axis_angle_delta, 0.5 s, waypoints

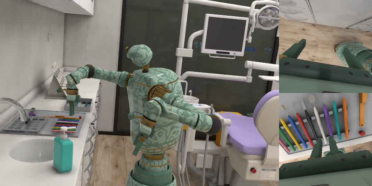R 512 -141 80, -2 -1 -100, -30 -95 1, 20. L 304 445 81, 32 -12 -94, -34 -94 0, 110. Base. Camera 784 1687 600, -35 -92 -19, -94 34 9

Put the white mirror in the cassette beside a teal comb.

right position: 0.4 0.7 -1.2; rotation: 0.20 -0.21 0.96 2.1
left position: 0.0 0.0 0.0; rotation: 0.14 -0.04 -0.99 0.6
base: 0.0 0.0 0.0
